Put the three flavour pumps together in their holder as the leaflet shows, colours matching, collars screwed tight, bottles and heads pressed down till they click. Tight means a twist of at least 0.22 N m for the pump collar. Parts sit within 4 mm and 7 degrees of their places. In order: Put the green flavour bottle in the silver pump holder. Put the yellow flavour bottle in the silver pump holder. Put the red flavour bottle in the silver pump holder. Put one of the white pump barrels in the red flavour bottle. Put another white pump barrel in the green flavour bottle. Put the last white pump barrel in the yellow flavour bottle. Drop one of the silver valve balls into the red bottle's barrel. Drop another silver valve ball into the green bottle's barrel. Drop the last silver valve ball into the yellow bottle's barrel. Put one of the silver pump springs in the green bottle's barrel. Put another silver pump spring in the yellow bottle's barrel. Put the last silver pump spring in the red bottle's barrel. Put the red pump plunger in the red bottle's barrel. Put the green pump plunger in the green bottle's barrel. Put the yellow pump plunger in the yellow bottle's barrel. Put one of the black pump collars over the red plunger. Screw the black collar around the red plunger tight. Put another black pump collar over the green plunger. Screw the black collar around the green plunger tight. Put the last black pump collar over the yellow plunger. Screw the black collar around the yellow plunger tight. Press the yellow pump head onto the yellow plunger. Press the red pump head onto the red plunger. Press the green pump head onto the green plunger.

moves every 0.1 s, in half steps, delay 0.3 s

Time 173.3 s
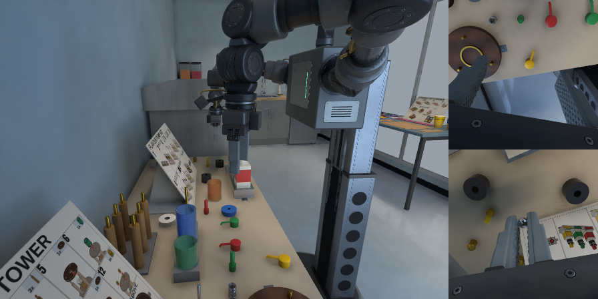C517 R495575542498600500499500400010e501480597 L509550380500600500529500596078e560471350

R556490490
R527496496
R510500499
hold
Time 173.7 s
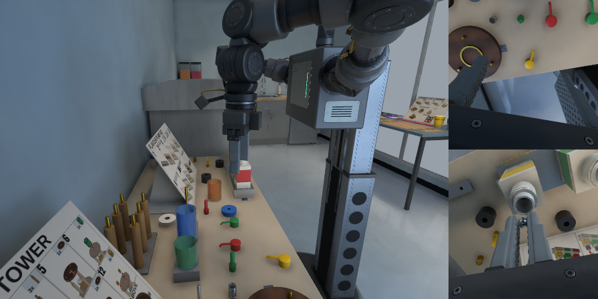C517 R512570538499600500500500400010e500476592 L509550380500600500529500596078e560471350

hold
R498508500
R494516499500500498500
R492524499
R492526499
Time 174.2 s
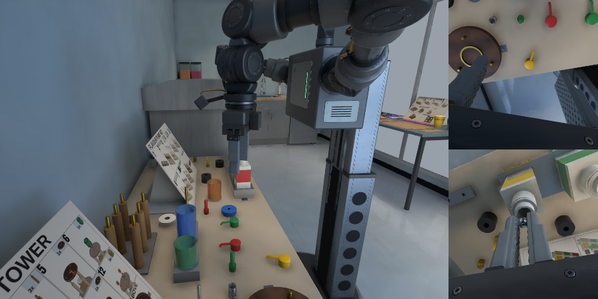C517 R513570538500600500500500400010e500476592 L509550380500600500529500596078e560471350

R496524501
R498516500500500500515
R500508500
hold
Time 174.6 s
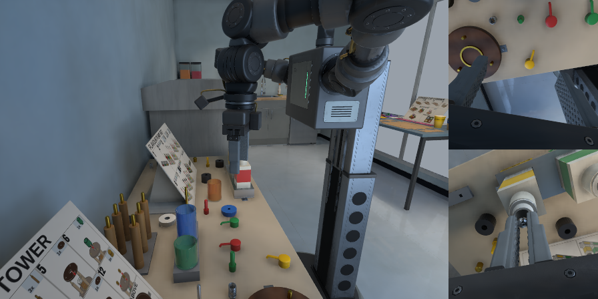C517 R512575538501600500500500400010e499481591 L509550380500600500529500596078e560471350

hold
R500498500
R498486500
R492474501500500500510
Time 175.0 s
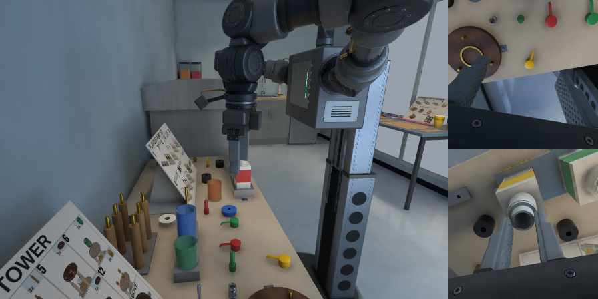C517 R512576538501600500500500400025e498482591 L509550380500600500529500596078e560471350

R470474500
R443486500e507486511
R409494500e503496506
R383496500
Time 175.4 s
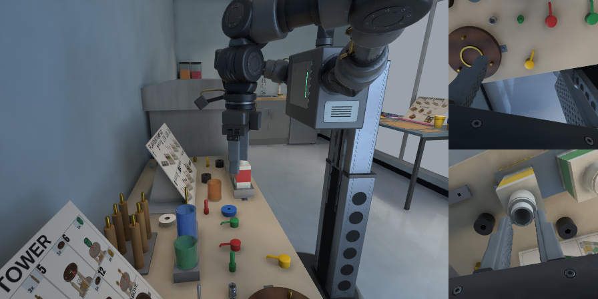C517 R510573538501600500500500400025e500479592 L509550380500600500529500596078e560471350

R376498507500500502500
R376496517499500506500e499498494
R381496530501500510500
R383494541500500514500
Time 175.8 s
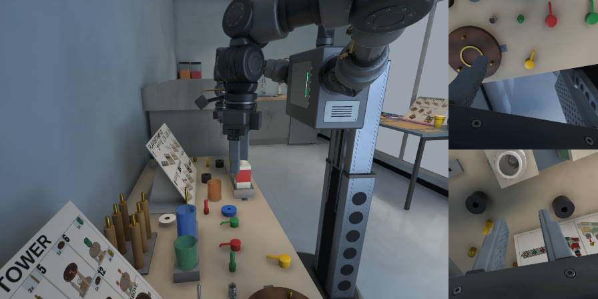C517 R491572538501600500500500400035e500479593 L509550380500600500529500596078e560471350

R388496553500500516500
R393498562500500516500
R398498567500500516500
R408500566500500516500
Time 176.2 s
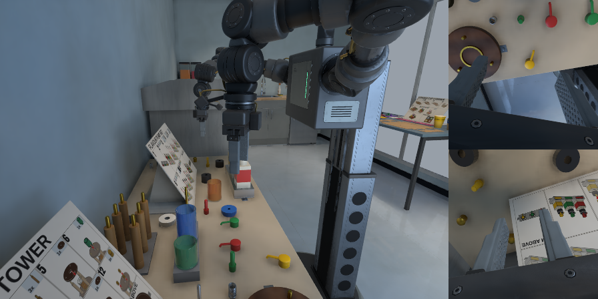C517 R467571544495600500500500400035e500479593 L509550380500600500529500596078e560471350

R427508561500500514500
R446522553501500510500
R459554547501500508500e497532508
R463584545501500508500
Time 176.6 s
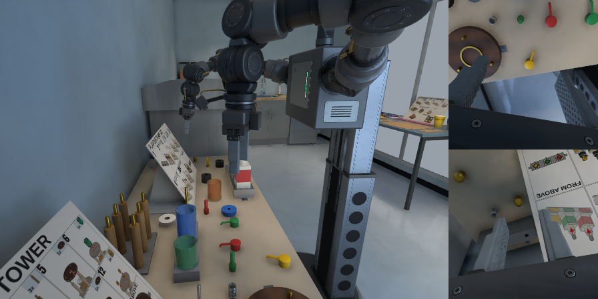C517 R446571557485599499500499400035e500481596 L509550380500600500529500596078e560471350

R465604548501500508500
R467610550501500508500
R469606546
R474594541499500506500
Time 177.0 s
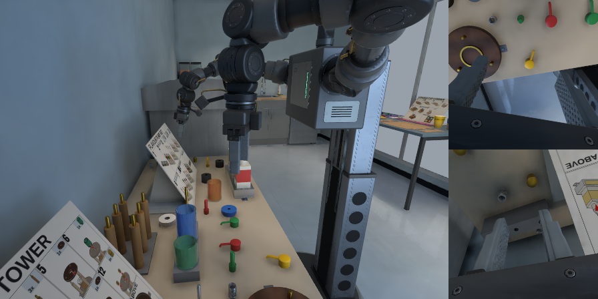C517 R438583567479598500500500400035e499491597 L509550380500600500529500596078e560471350

R482568528
R489544519501500504500
R495520507
hold
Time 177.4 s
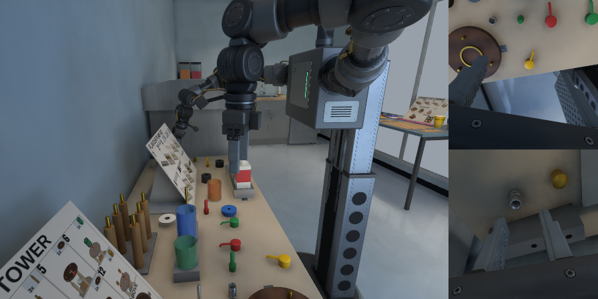C517 R432603576476597500500500400035e498505596 L509550380500600500529500596078e560471350

hold
hold
R494510499
R488520498
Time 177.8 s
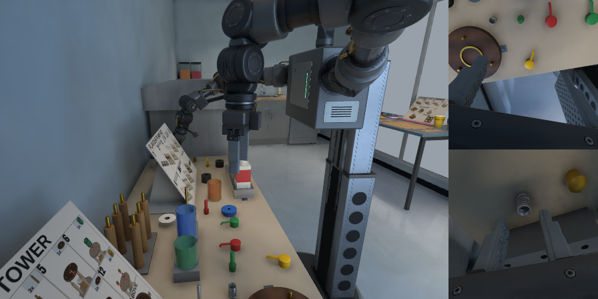C517 R430607578475597500500500400035e498508596 L509550380500600500529500596078e560471350

R484536498
R484542500500500502500
R490540501
R496524501
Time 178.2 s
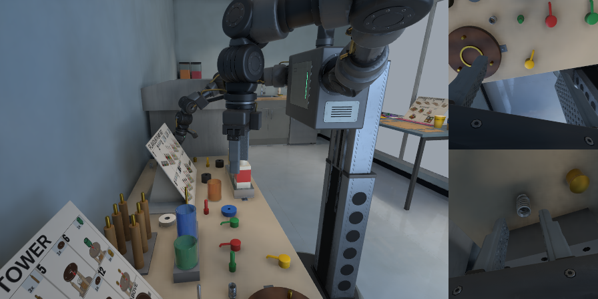C517 R429610578475597500500500400035e498511592 L509550380500600500529500596078e560471350

R500510500
R502504500
hold
hold
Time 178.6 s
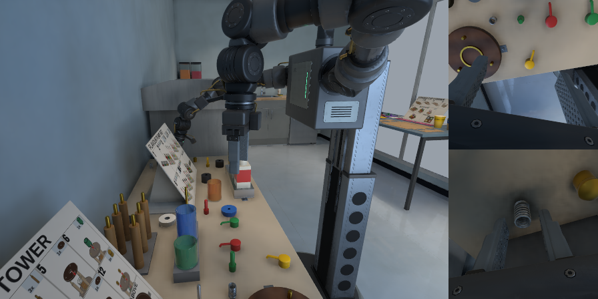C517 R427617578474597500500500400035e497517589 L509550380500600500529500596078e560471350

R500500500500500500477
hold
hold
hold
hold
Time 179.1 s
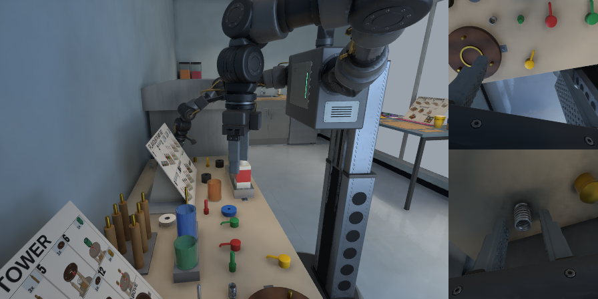C517 R427617578474597500500500400035e497517589 L509550380500600500529500596078e560471350

hold
R500488500
R500466498
R501434492
R507404481500502500500
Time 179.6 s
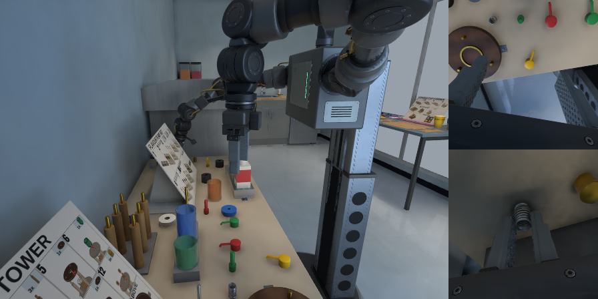C517 R427617578474597500500500400018e497516589 L509550380500600500529500596078e560471350

R510382471
R513374467498504498500
R513374465
R511376465500504498500
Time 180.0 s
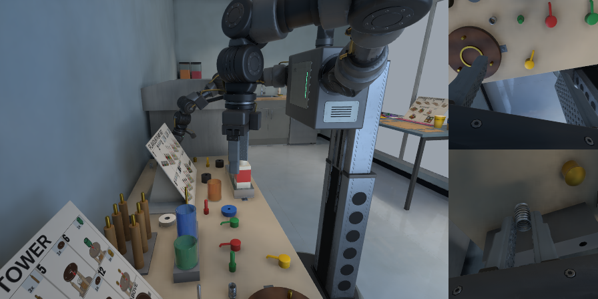C517 R428602575473596500499500400018e498503594 L509550380500600500529500596078e560471350

R513376463
R516376458500504498500
R519388452500504498500
R521404450500506500500
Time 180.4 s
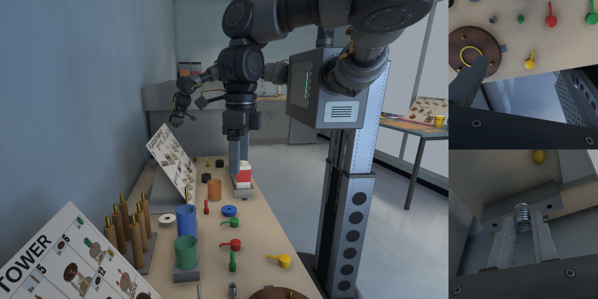C517 R430576568474596501497500400018e499486596 L509550380500600500529500596078e560471350

R525432447500506500500e506450475
R533464438500506498500
R547494426500508498500
R563510410500512500500e493488463
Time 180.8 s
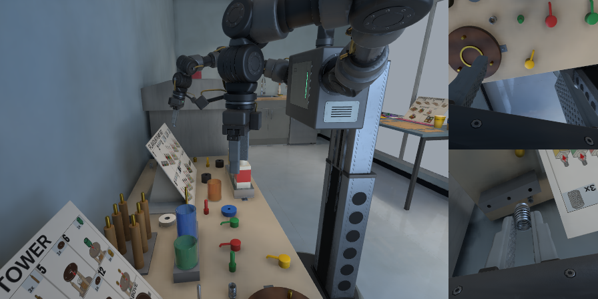C517 R434554559473596502493500400018e501473592 L509550380500600500529500596078e560471350

R578518404500512500500e494482455
R586520403500512500500e493486449
R591520412498514498500e495484445
R600520419498514498500e498480439
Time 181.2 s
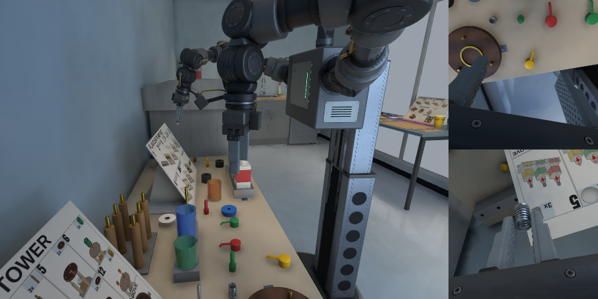C517 R445553542474596503487500401018e500470584 L509550380500600500529500596078e560470350

R604520432500514498500e498486441
R611520439500512500500e505474436
R616520447500512500500e507474432
R621520458500514498500e505484436
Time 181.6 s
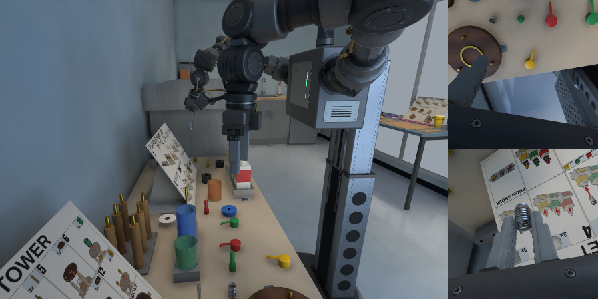C517 R464557525474596506478500403018e499467572 L509550380500600500529500596078e560471350

R623520468500514498500e502496438
R626518477500512498500e514478425
R621518484500512498500e521474418
R615516487500512498500e521482418
